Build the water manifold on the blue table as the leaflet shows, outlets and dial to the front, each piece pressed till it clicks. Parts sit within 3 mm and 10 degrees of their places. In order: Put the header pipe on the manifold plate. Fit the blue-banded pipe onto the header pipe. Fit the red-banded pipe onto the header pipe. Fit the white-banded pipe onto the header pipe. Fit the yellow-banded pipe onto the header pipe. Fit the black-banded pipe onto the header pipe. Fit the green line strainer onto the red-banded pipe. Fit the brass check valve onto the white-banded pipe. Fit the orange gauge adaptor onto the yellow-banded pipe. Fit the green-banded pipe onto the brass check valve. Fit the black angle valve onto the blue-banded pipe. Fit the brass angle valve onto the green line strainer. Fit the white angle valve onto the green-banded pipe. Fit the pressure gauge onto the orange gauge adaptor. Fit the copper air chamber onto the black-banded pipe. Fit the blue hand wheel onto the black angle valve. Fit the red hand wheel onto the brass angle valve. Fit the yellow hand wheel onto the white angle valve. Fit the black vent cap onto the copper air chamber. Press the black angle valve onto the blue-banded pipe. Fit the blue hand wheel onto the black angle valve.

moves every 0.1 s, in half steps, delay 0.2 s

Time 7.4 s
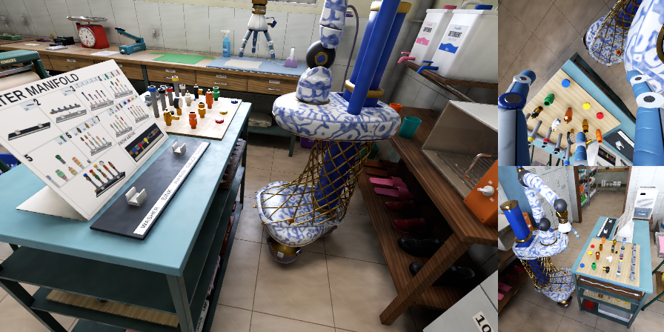C535 R512543535499600500510500401142t500418647i571541647m429541647e578451497

hold
B501503498
B505511494
B511521488
B516531482
B521540477
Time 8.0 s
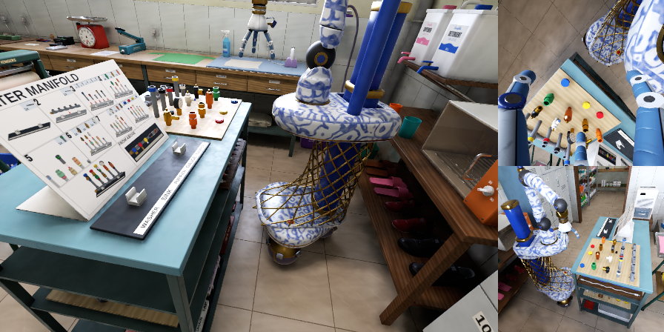C535 R512543533499600500509500400142t500418647i571541647m429541647e578451495

B525548472
B528553469
B529556467
B530557467
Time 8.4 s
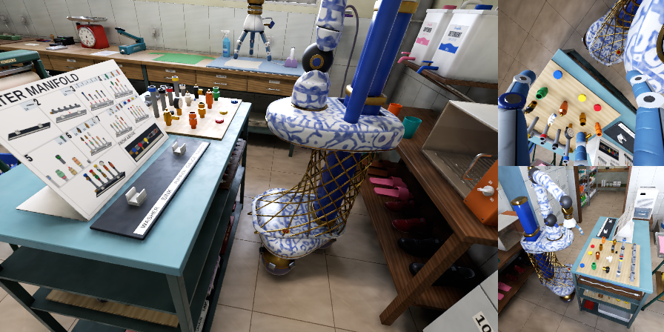C535 R507543519499600500502500400142t500418647i571541647m429541647e570451478

B530557468
B529555468
B525549471
B522543475
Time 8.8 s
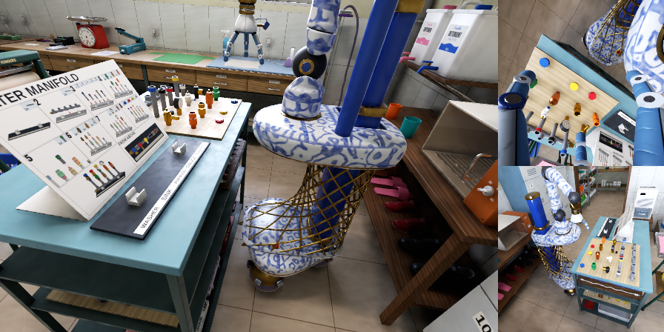C535 R498543501499600500492500400142t500418647i571541647m429541647e558451454

B518535480
B513525486
B508515491
hold
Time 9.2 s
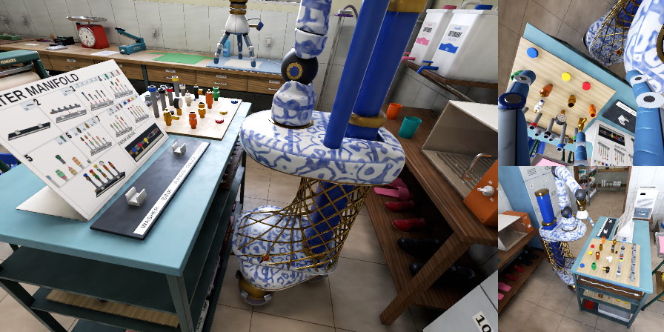C535 R491543489500600501485501401142t500418647i571541647m429541647e547451437

hold
hold
hold
R475508506500498500500t500501500i499500500m501500500
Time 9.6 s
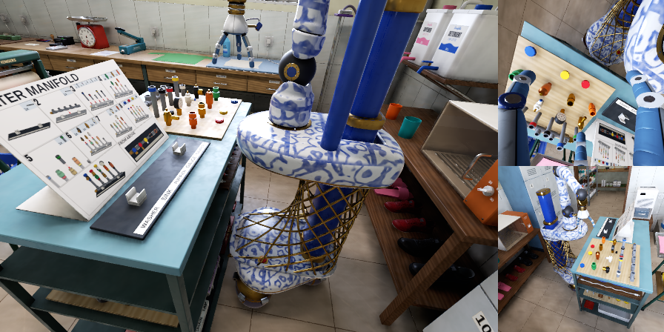C535 R491543489499600500484500401142t500418647i571541647m429541647e544451434

R448518515502496501500t500507500i494497500m506497500
R422526522502492501500t500512500i490494500m510494500
R408530526501488503500t500511500i491494500m509494500
R401534528502484505500t500509499i491495499m509495499
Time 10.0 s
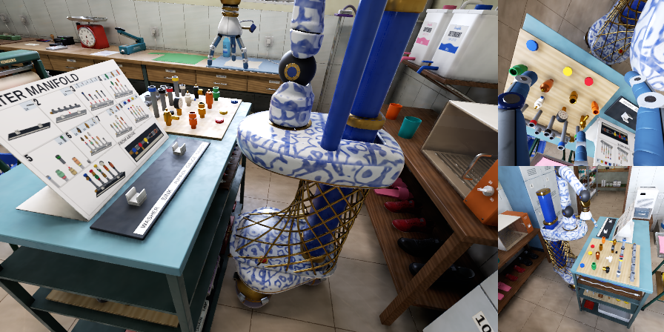C535 R483545491500600501486501401138t500423647i567539647m434539647e539451436

R399534527504484506500t500506500i491495500m509495500
R399534527504484506500t500505500i490495500m510495500
R401534528504484506500t500505500i490494500m510494500
R401532528504484506500t500507500i490494500m510494500
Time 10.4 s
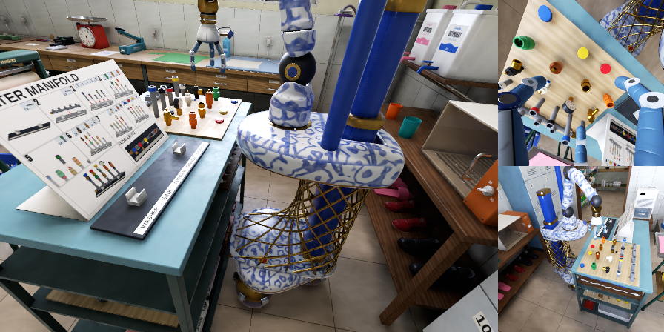C535 R462552496498600502497502400111t500435647i554532647m446532647e520455445

R398532529504482506500t500508500i490494500m510494500
R400534529504482506500t500508500i490494500m510494500
R400534529504482506500t500508500i490494500m510494500
R401534528504484506500t500508500i491494500m509494500
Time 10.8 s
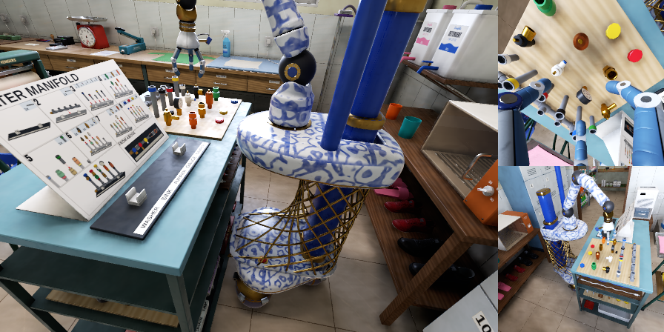C535 R440560502495600504510504401087t500443647i542525647m458525647e503462452

R401534528504484506500t500508500i495497500m505497500
R399536527504484506500t500511500i496498500m504498500
R401538526504484506500t500512500
R403542522502484505500t500510498i485491495m515491495
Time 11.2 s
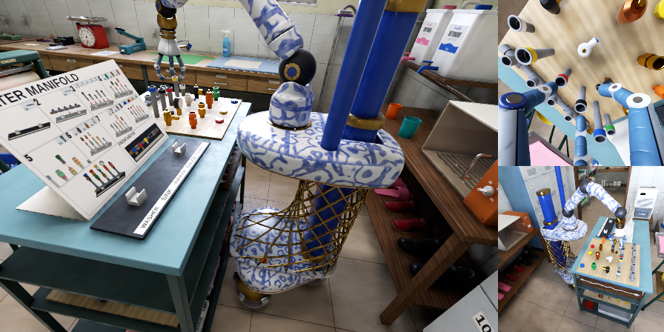C535 R419567508492600505522507403066t500454647i533519647m467519647e488475460

R408544519502486505500t500501500i499500500m501500500
R421544514502488505500t500501500
R438542505502492505500
R455536501503496503500
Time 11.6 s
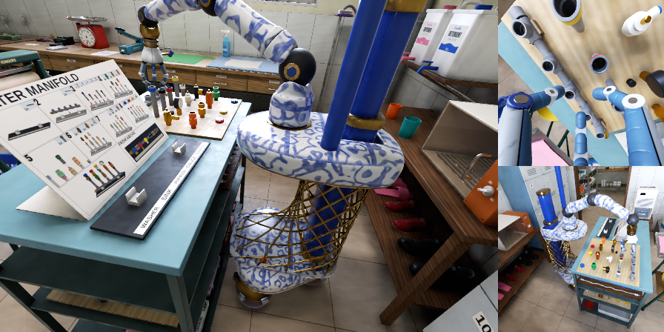C535 R398577512490599506533509406049t500463646i526515646m474515646e474496467

R467528498
R481516499i501500500m499500500
hold
hold
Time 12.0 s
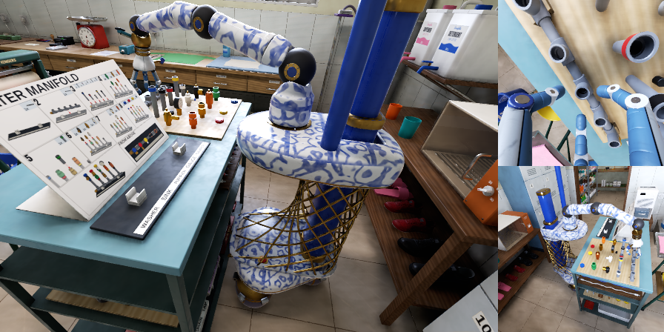C535 R389584512488599507536510407055t500464646i531518647m469518647e468512469

hold
hold
hold
R502512501t500502500i497498500m503498500
R503526499t500504500i495497500m505497500
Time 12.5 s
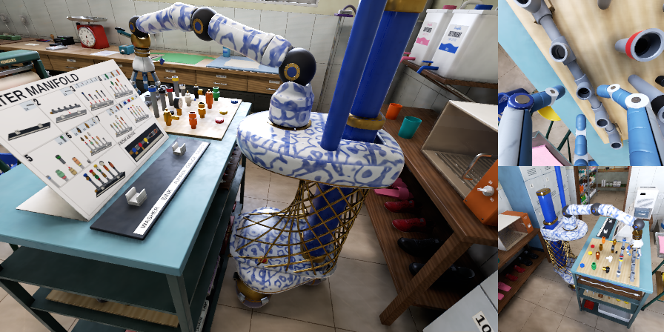C535 R389584512488599507535511407056t500464646i531518647m469518647e467514469

R503530499t500504500
R501526498t500504500i495497500m505497500
R500520500t500504500i495497500m505497500
R500512500t500504501i495497500m505497500
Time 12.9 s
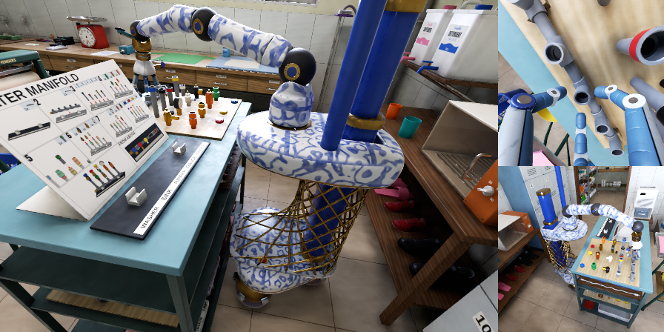C535 R389588512488599507535511407047t500467646i527516647m473516647e467514469

R500506500t500504501i495497500m505497500
Rt500505500i495497500m505497500
Rt500506500i495497500m505497500
Rt500506500i495497500m505497500
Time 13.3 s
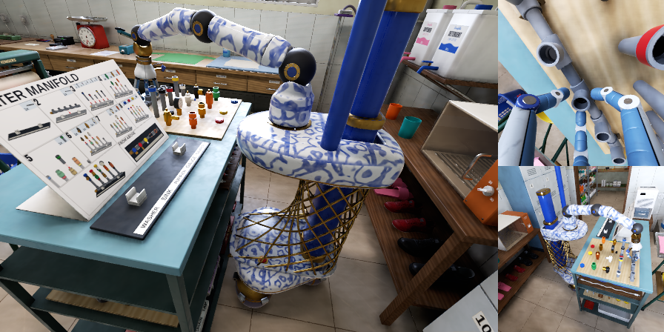C535 R389592512488599507535511407036t500472647i522512647m478512647e467515469

Rt500506500i495497500m505497500
Rt500506500i499499500m501499500
Rt500505497i493496496m507496496
Rt500513494i482490490m518490490
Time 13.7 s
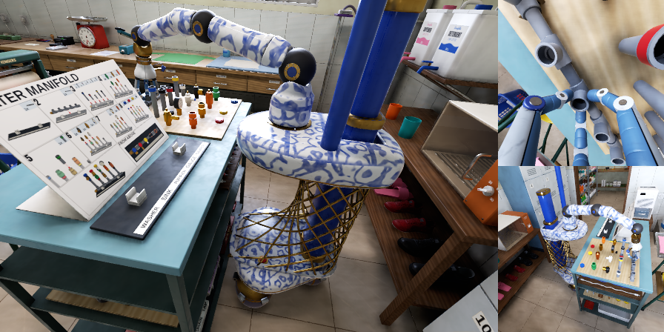C535 R389592512488599507535511407024t500479647i517510647m483510648e467515469

Rt500520489i474485483m526485483
Rt500521489i473485482m527484482
hold
hold
Rm526485482
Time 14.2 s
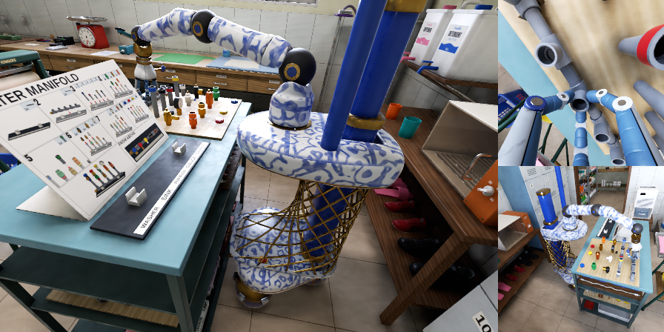C535 R389592512488599507535511407020t500481646i515509646m484509646e467516469

hold
R500496500
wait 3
R502470501
R504440499
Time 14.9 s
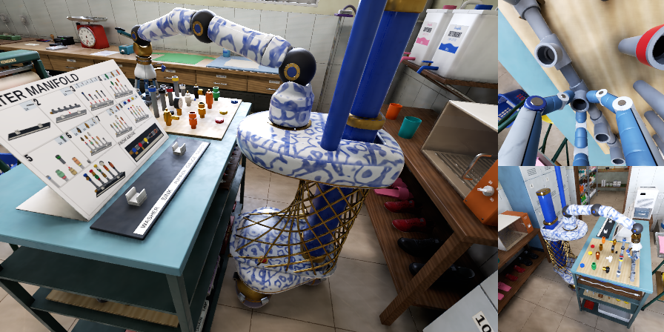C535 R389591512488599507535511407020t500481646i515509646m484509646e467515469

R518414498
R529400498
R537396497e525422484
R544398497499500497500
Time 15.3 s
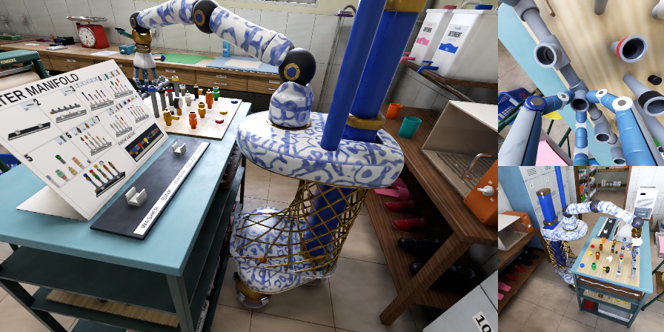C535 R391578512488599507535511407020t500481646i515509646m485509646e469508469

R551402495
R560406494499502497500
R576420490
R588440485
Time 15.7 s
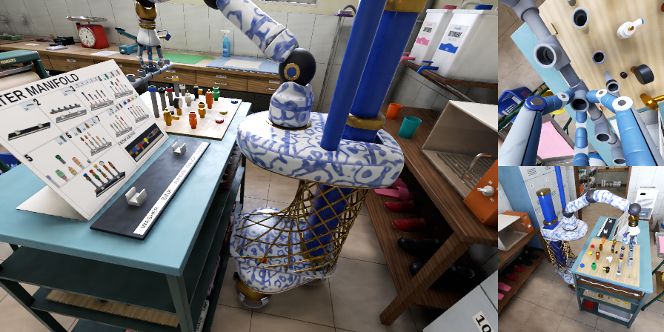C535 R401556511488599507535510407020t500481646i515509646m485509646e476491465

R594460470499500497500
R589478449
R568494425499502496500
R547506406
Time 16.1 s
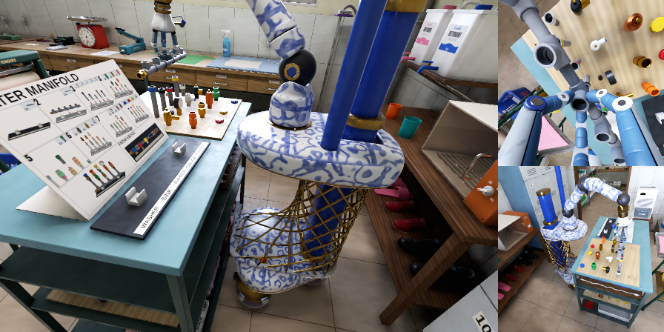C535 R420545506489599506535510407020t500481646i515509646m485509646e491472459

R531514397498500495500
R525518392
R519520394
R515520395499502497500
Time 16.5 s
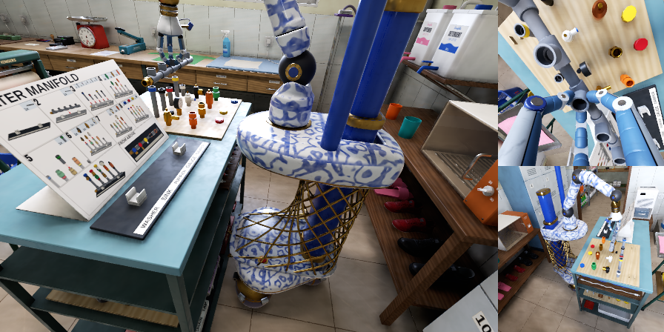C535 R430547486491599506534509406020t500481646i515509646m485509646e504461448

R514522392
R513522394
R515522395499500497500
R515522395
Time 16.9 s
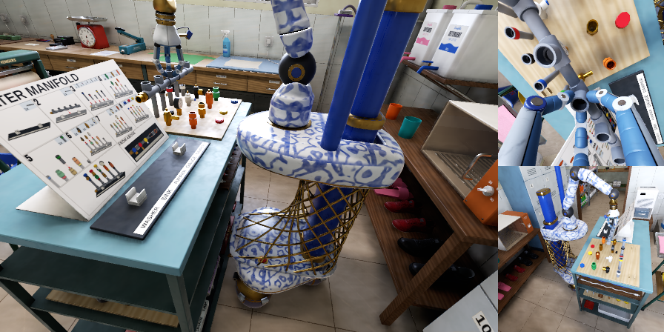C535 R433552462491599506533508406020t500481646i515509646m485509646e510457440

R513520394499500497500
R513520394497502497500
R513522394
R514524397m525484482
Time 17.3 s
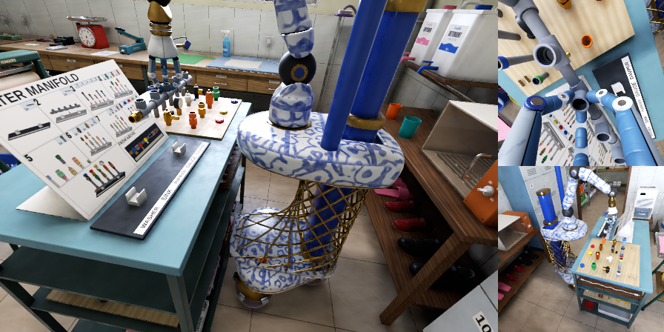C535 R436557439493600506533508406020t500481646i515509646m485509646e512456434

R514522397
R513522394e487506465
R512524396499500497500e482510462
R512526396
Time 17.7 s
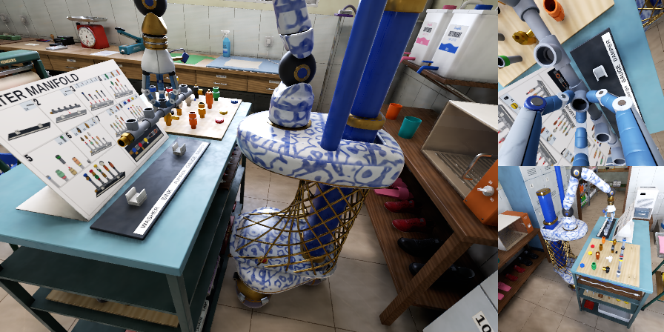C535 R439562416494600505532507406020t500481646i515509646m485509646e511457428

R512530402498502499500
R512532409
R512536426498500499500
R507536445
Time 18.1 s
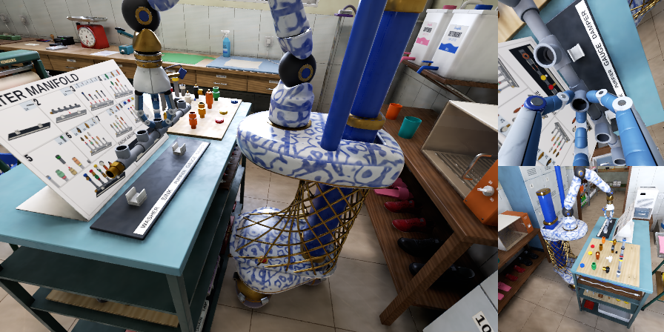C535 R442569394495600505531506405020t500481646i515509646m485509646e506459420

R505534470
R502528488
R501516498
hold
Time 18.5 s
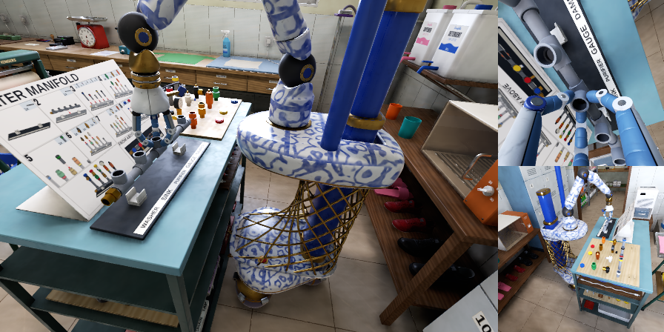C535 R443577384495600504532506405020t500481646i515509646m485509646e501463414

hold
hold
hold
R501512498501502503500
R499526496504504506500
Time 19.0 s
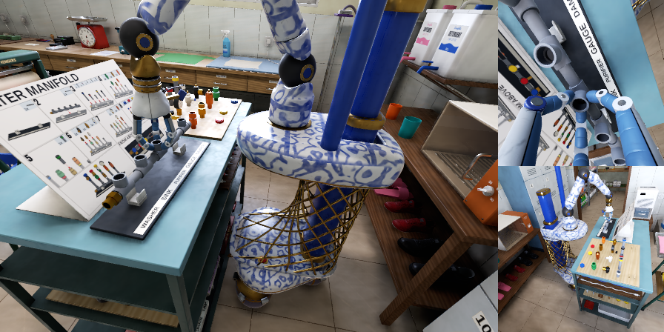C535 R443578383495600504532505405020t500481646i515509646m485509646e500464413

R500530494504502508500
R499526496502502505500
R500522500501502503500
R500520500
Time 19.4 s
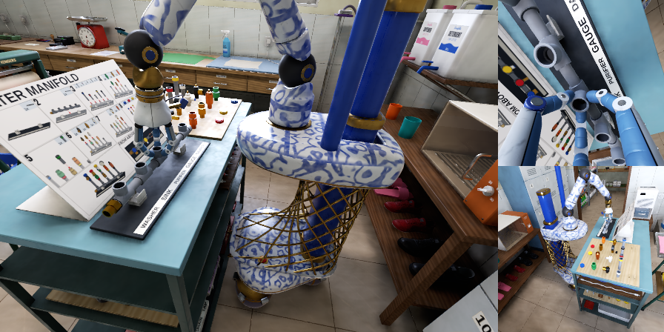C535 R443583382491599506530508405020t500481646i515509646m485509646e499465411

R502516501
R500512500
R500508500
Ri474485482m524483483
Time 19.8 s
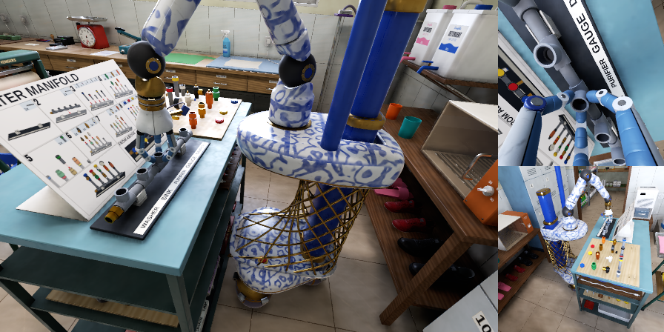C535 R443588383491599507529509405020t500481646i515509646m485509646e497467409

hold
hold
R500504500t500525485i470482476m530481477
R500512500t500526484i469481475m531481476
R500516500
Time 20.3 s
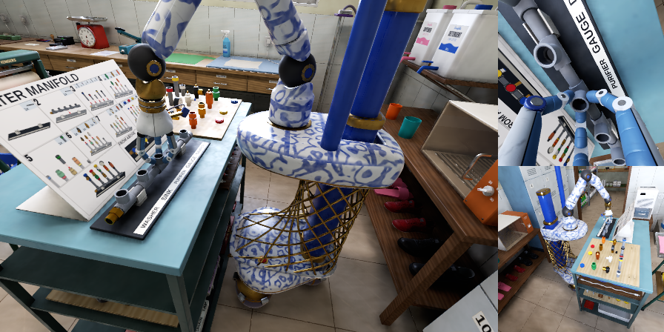C535 R443589383491599507529509405020t500481646i515509646m484509646e496468408

R500516500m531480476
R500520500
R500524500i469482476m532482476
hold
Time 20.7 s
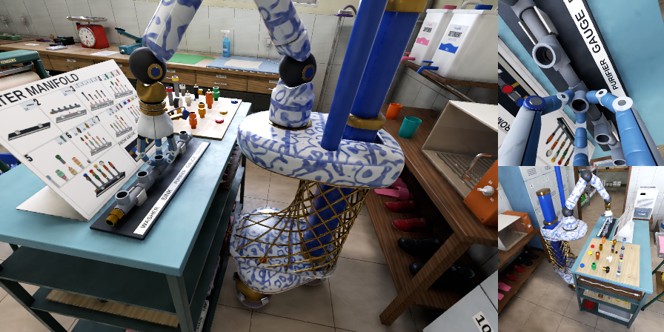C535 R443590382490599506529509405020t500481646i515509645m485509646e495469407

hold
R501512503
R501504503
R501498503
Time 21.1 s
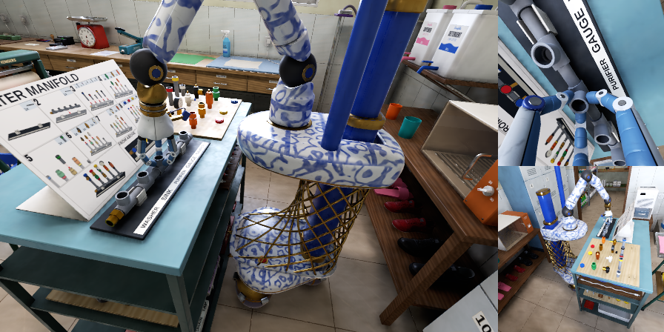C535 R443591382490599506529509405019t500480645i514509645m485508645e495469407

R501496503
R501496503
hold
hold
R501498503t500514494i483489490m518490490
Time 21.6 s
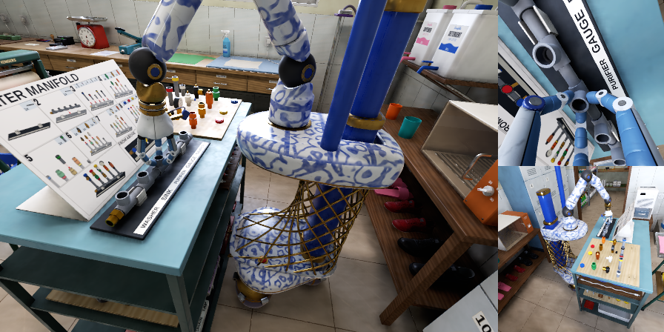C535 R443590382491599506529509405020t500481645i514509645m485509646e496468408

R501500503t500499500i499500500m501500500
R501498503i501500500m499500500
R501492503t500499500i501500500m499500500
R501472504t500498499i501500499m500500499
R498448512500502500500t500497500i502501499m499500499
R492438540500510500500t500491500i509505499m492504499
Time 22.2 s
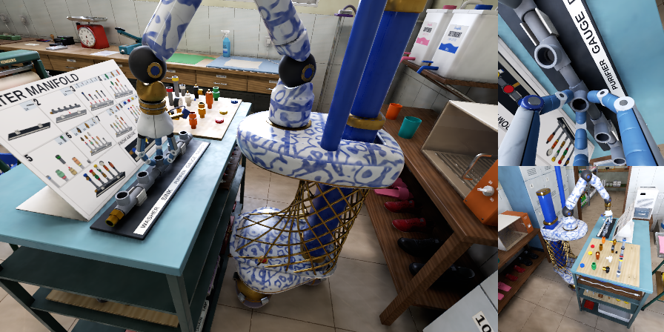C535 R443589383491599507529509405025t500479646i516511646m482511647e496468408

R485444571498520499500t500486501i514507500m487508500
R479454592496526499500t500490501i512506501
R478466601497530497500m493504501
R477472604497532497500
